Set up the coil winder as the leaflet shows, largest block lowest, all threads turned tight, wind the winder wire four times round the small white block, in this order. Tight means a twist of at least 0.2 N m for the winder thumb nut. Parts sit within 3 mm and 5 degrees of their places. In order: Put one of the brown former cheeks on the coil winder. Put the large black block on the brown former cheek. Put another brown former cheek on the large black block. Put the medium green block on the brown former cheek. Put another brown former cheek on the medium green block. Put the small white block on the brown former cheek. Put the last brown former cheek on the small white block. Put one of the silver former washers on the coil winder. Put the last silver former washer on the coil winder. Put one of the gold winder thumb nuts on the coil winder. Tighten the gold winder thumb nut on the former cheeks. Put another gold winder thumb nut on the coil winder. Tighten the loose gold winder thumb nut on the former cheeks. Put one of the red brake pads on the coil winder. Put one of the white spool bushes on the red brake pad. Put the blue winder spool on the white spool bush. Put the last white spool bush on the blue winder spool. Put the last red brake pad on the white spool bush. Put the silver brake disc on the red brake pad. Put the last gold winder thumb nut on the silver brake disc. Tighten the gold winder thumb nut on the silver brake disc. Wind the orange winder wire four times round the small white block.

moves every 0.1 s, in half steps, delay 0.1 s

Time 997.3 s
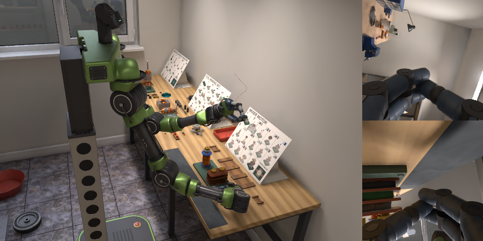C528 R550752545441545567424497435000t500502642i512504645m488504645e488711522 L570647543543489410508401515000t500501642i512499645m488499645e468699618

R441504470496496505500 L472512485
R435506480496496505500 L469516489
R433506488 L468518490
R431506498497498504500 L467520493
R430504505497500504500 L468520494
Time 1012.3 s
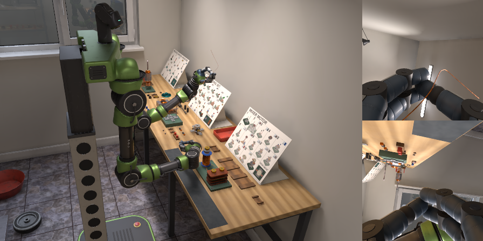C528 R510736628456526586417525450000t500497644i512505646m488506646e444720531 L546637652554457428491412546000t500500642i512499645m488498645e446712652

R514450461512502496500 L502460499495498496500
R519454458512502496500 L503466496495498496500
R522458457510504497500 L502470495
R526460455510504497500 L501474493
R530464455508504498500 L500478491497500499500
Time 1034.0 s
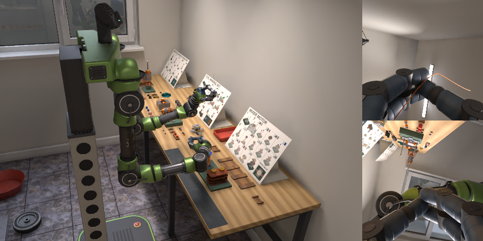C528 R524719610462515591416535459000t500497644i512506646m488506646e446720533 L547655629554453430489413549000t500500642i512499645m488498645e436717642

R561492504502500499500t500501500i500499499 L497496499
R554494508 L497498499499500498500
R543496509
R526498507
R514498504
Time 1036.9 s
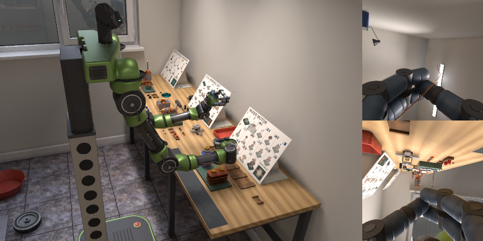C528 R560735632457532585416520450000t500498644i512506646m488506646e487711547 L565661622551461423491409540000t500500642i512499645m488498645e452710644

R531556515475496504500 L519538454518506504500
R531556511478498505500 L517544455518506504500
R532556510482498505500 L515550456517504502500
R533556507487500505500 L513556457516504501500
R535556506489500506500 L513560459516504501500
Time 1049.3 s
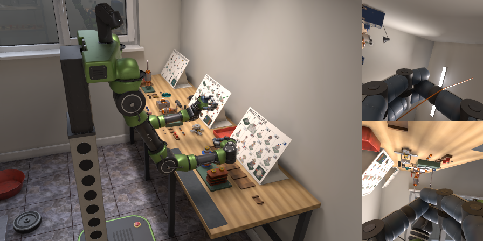C528 R558732631457531585416522450000t500498644i512506646m488506646e486712546 L553680646552466422502409541000t500499642i512499645m488499645e443714650

R461468460506498490500 L494490489496498497500
R458466459509498491500 L493488490
R454468461509496491500 L493488490
R451472462509498491500 L493488490497498499500
R447474467504498491500 L490488489496498497500
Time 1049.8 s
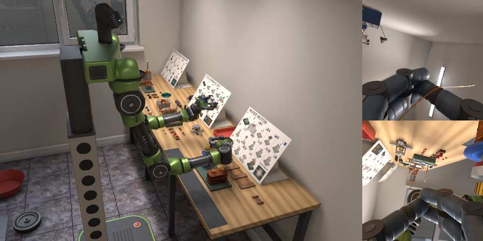C528 R551726623459530586418530450000t500498644i512506646m488506646e477715542 L552678644553464423500409543000t500499642i512499645m488499645e442714649

R444476471503498492500 L489486488
R441480474502498495500 L485484488
R441484477502498495500 L485486488497500499500
R437488479502498495500 L482486487496500497500
R436492482500498496500 L481488485
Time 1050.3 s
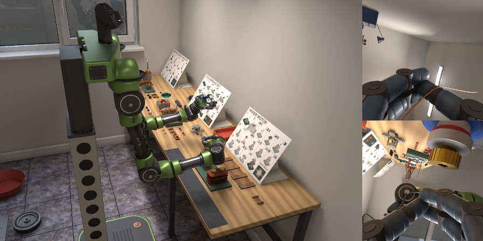C528 R540722618459530586421535450000t500498644i512506646m488506646e466718538 L550675642553462424499410544000t500499642i512499645m488499645e439715647

R436498482500498496500 L478490484
R436502482500498496500 L476494483499500498500
R437508479500496496500 L475500482
R438512476498496496500 L471502479496500497500
R441516474496498497500 L470508477
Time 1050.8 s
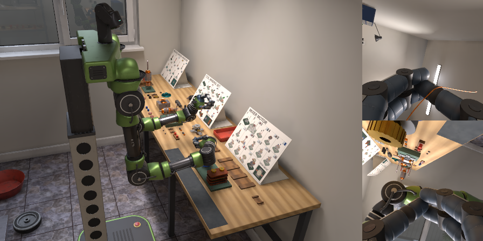C528 R528722614459532586423538449000t500498644i512506646m488506646e454720535 L546674639552460425498411545000t500499642i512499645m488499645e435717645

R443520473496498500500 L467510476
R443520473494498501500 L465512476499498498500
R441518474494496501500 L463510477
R441512477 L461506478499498498500
R439508478496498500500 L460500480
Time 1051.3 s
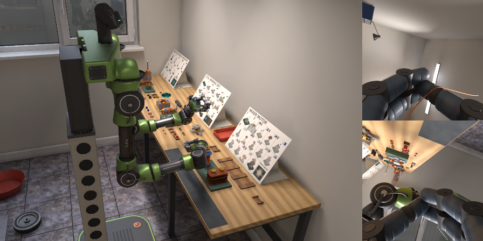C528 R516726609458535584424537447000t500498644i512506646m488506646e442720532 L540676635553459426497412547000t500499642i512499645m488499645e428718643

R436500482494498497500 L461492482
R435492484492496493500 L460484485499500498500
R436484486490496489500t500505498i500496498m500496498 L461478486497500499500
R439478487489496488500t500513494i500489495m500490495 L462470488
R450474486484494482500t500520488i500484491m500484491 L466456486496500497500
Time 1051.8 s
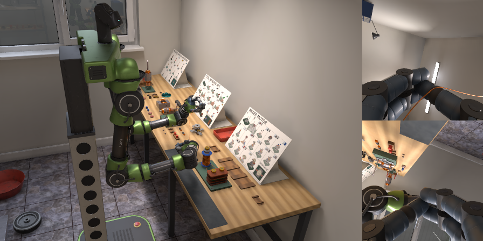C528 R504726605458541581426536443000t500498644i512506646m488506646e431718529 L532675631553458426496412547000t500499642i512499645m488499645e421719640

R466472482481492476500i500484492 L469444485
R493474479475490470500m500485492 L480438483
R517480477474488468500 L492440484
R532486479477488469500t500515491 L502448486
R534492482481490476500 L503458489
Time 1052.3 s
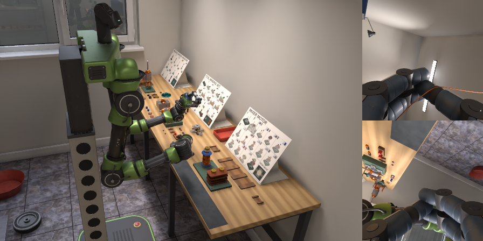C528 R499721601462558572435539434000t500502642i512504645m488504645e428717528 L527665628553456427495413549000t500499642i512499645m488499645e417720639

R523494488487494484500 L503472492
L498484496
hold
R499498498
hold
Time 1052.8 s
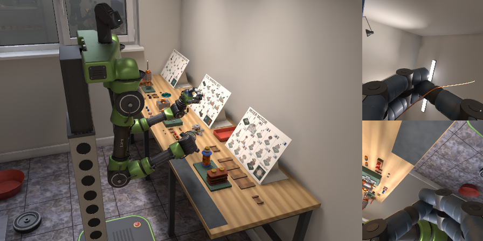C528 R504721599465568565443540428000t500502642i512504645m488504645e434718530 L528659627552456427495413549000t500499642i512499645m488499645e418720639

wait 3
R497500499
hold
hold
R500500500
R504500503499502498500 L498494501
R512498510 L500486504
R521496518498500496500 L500476509
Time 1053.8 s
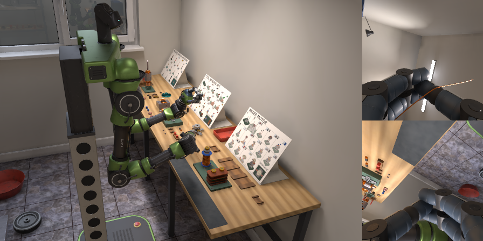C528 R504721599466568565443540428000t500502642i512504645m488504645e434718530 L528659627553456427495413549000t500499642i512499645m488499645e418720639

R530496527495498496500 L500468513
R537496532495498496500 L502464517
R541494535495500496500 L503462519
R544494536495500496500 L502464517
R542494537495500496500 L499470516
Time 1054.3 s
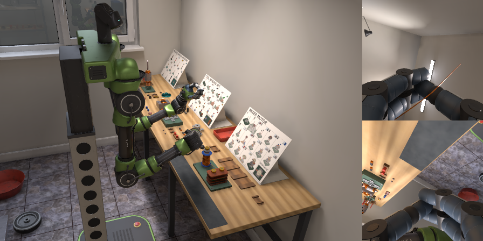C528 R511720605467571563444539427000t500502642i512504645m488504645e442720531 L529653630552456427495413549000t500499642i512499645m488499645e421719640

R542492537 L499476516
R541490535498500496500 L498482514
R541488535498500496500 L500486513499500498500
R541488535 L499490512
R542488537496500497500 L499496512497500499500
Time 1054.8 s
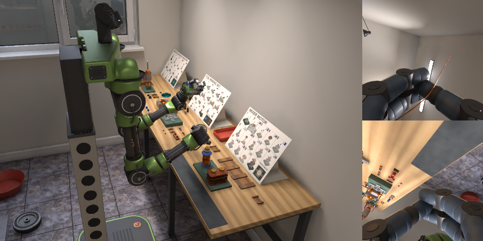C528 R520719612468572561445539426000t500502642i512504645m488504645e454720535 L530648633552456427495413549000t500499642i512499645m488499645e424719641

R542488537 L498498513
R538486534496500497500 L498502513
R533488528 L498502510
R523490522 L498502505499500498500
L497500504
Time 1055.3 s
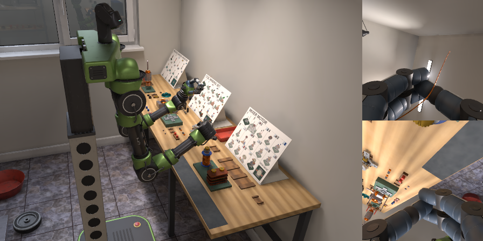C528 R528717619468574560446538425000t500502642i512504645m488504645e464719540 L530649636552455428494413550000t500499642i512499645m488499645e424719642

hold
R503494501t500512493i500487494m500487494
Rt500506496i500492497m500493497
Rt500500499i500497499m500498499
Rt500495501i500501500m500502500
Rt500496501i500501500
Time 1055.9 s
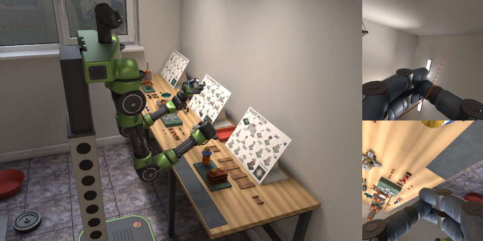C528 R529717620469573561445538426000t500501643i512505646m488505645e465718541 L530649636552454428494414550000t500499642i512499645m488499645e425719642

Ri500501500m500501500
hold
hold
hold
hold
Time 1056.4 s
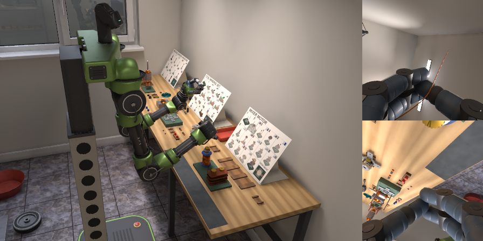C528 R529717620469573561445538426000t500498643i512505646m488506646e465718541 L530649636552454428494414550000t500499642i512499645m488499645e425719642

hold
hold
hold
hold
hold
hold
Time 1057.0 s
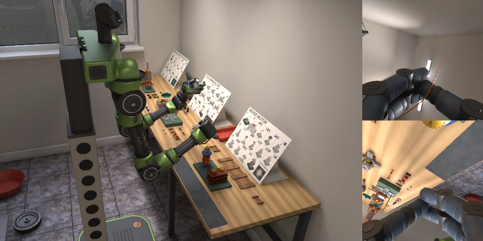C528 R530716620469574560446538425000t500498643i512505646m488506646e466718541 L530649636552454428494414550000t500499642i512499645m488499645e425719642

Ri500501500
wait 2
R487504493 L498500496
R477508487500502500500 L497504495
R464516478 L498508492501500502500
R457518473503502501500m500499500 L495510491
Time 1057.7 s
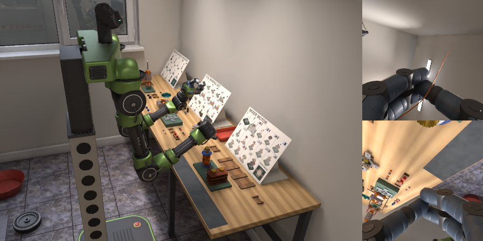C528 R528717619469574560446538425000t500498643i512506646m488506646e464718540 L530649636552454428494414550000t500499642i512499645m488499645e425719642

R448522471 L494512489
R446522470504500503500 L494514489
R446522470 L493516490
R446520470504500503500 L492518493503500501500
R444520471502500504500 L487520493
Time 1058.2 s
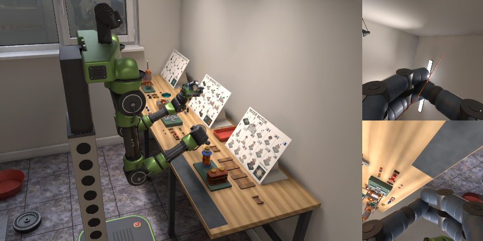C528 R518722613469573561445538426000t500498643i512506646m488506646e453720535 L529652634552455428494413550000t500499642i512499645m488499645e423719641

R443518473504500503500 L486524494
R443518473502502504500 L481526494
R441516474502502504500 L478530496
R441516474500504504500 L471532497500502500500
R441514477498506505500 L467536497
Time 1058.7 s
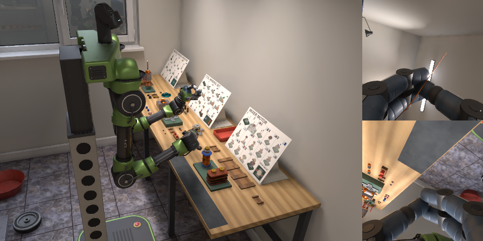C528 R506726608468571563443538427000t500498643i512506646m488506646e440719530 L526657633553456427495413549000t500499642i512499645m488499645e419720640

R441512477497508508500 L462538497500504500500
R439512478497508508500 L458540497
R439510478497508508500 L456542498502504499500
R439510478497508506500 L455544496500504500500
R439510478495508507500 L452544496500504500500
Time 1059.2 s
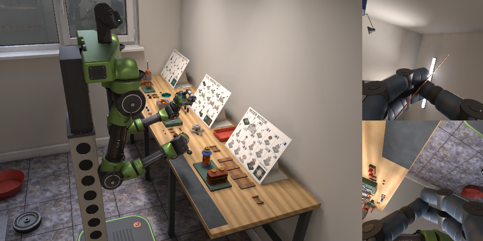C528 R495728603468571563437534430000t500498643i512506646m488506646e426716524 L518666633551456426496413549000t500499642i512499645m488499645e411720637

R439512478494508505500 L451544492500506500500
R440512475492508506500i500500501 L450540490
R440512475492510506500t500501501i500499500 L451540488
R441512474490510507500t500508497i500493497m500494497 L450538486500504500500
R441514474489510506500t500516492i500487494m500487494 L451538485
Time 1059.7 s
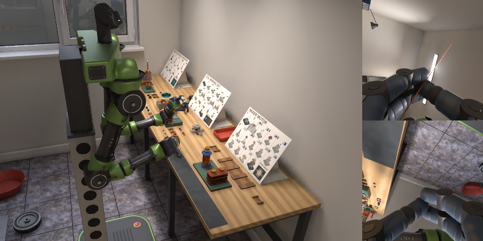C528 R483731599468572562432528432000t500498643i512506646m488506646e413711516 L509674631549456425497413549000t500499642i512499645m488499645e402719634

R448512478491508505500t500519489i500484492m500484492 L456532485500506500500
R457510482493506504500i500484492 L464528487
R473506487 L476516492
R486504494498502501500 L486510496
Lt500487493i500514493m500514493
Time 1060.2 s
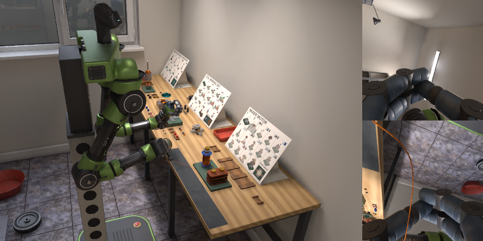C528 R474733595469574559428522434000t500502642i512504645m488504645e404704508 L501680629548456424499413549000t500499642i512499645m488499645e395718631

hold
Lt500488493
Lt500486491i500515492m500515492
hold
Li500515492
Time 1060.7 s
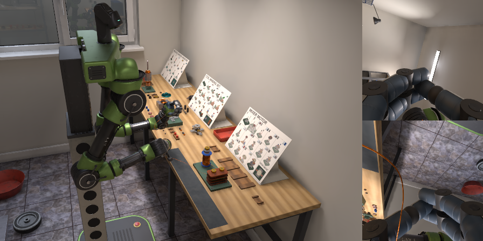C528 R473733595469574559428522435000t500502642i512504645m488504645e404704507 L501681629547456424499413549000t500499642i512499645m488499645e395718631

Lt500492496i500509495m500509495
Lt500497498i500505497m500505497
Lt500502500i500501499m500501499
Lt500505502i500499500m500499500
hold
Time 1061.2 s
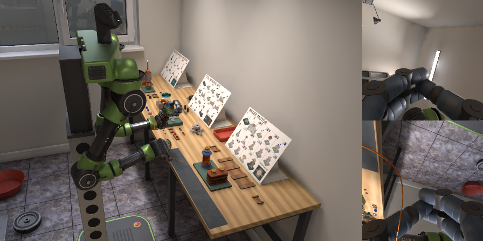C528 R473733595469574559428522435000t500502642i512504645m488504645e404704507 L501681629547456424499413549000t500501642i512497646m488497646e395718631

hold
Lt500503501
hold
Lm500499500
Li500499500
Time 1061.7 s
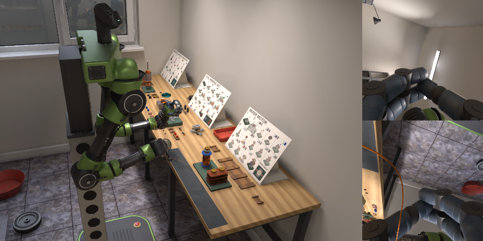C528 R473733595469574559428522435000t500502642i512504645m488504645e404704507 L501680629547456424499413549000t500503642i512497646m488497646e395718631

hold
Lt500503501
hold
hold
hold
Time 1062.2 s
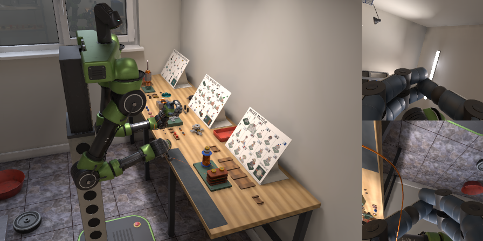C528 R473733595469574559428522435000t500502642i512504645m488504645e404704507 L501680629547456424499413549000t500503642i512497646m488497646e395718631

Lt500503501
hold
hold
hold
L497496495506496495500t500503501
L495492487514492488500
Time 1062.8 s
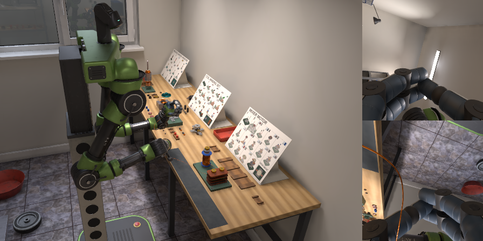C528 R473733595469574559428522435000t500502642i512504645m488504645e404704507 L501681629547456424499413549000t500503642i512497646m488497646e395718631

L492488480521488480500i500498501m500498501
L489486474527486474500
L486488473531484473500
L486492473533484472500t500503501
L483498477533484472500t500502501
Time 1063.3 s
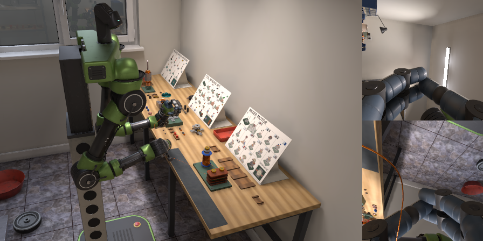C528 R473733595469574559428522435000t500502642i512504645m488504645e404704507 L499679624548462421482408534000t500505642i512495647m488495647e395718631

L481508481533484472500
L478516484533486472500t500493497i500506497m500506497
L476524488532488474500t500485492i500513493m500513493
L477528490531490477500t500482489i500516491m500516491
L477532494529492478500t500489494i500510495m500510495
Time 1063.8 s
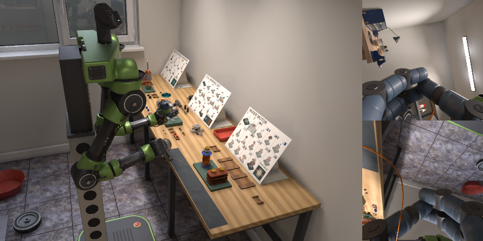C528 R473733595469574559428522435000t500502642i512504645m488504645e404704507 L495681621550470419461408510000t500502641i512497645m488497645e395718630

L478532493524492481500t500497499i500504498m500504498
L478534493520494483500t500504503i500499501m500499501
L477532491518494486500t500505502i500498501m500498501
L477532490516496487500t500504502
L479528491514498488500
